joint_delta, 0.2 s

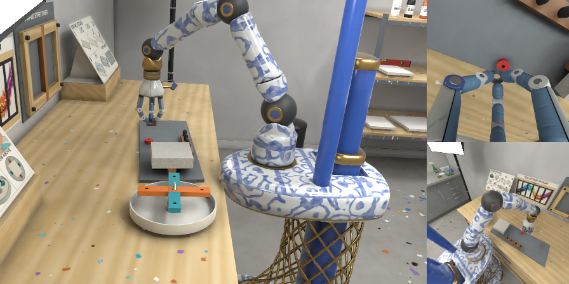R joints 23 26 -5 100 3 53 -120, 472 -212 963, 1 1 -100, 0 100 1, 13, tips 0 -15 145, 13 7 145, -12 7 145. Torso joints 530. Base. Camera 357 1231 1475, -8 -92 -38, -100 5 8

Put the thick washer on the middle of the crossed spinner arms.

R449448509561487497565487t500504498i493496496m508496496 B500500500
